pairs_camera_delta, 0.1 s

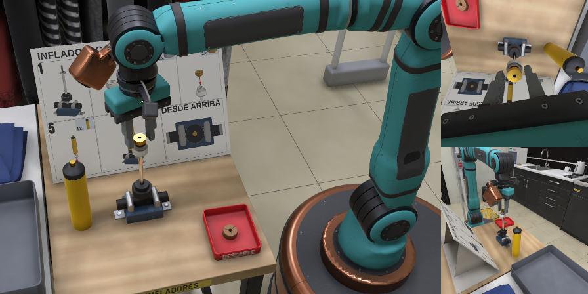R -155 -19 1091, -6 73 69, -82 35 -45, 34. Camera 1742, 6 -73 -69

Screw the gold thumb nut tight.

position x=+0 y=+0 z=+1 rotation rx=+2.4 ry=-27.1 rz=-25.7
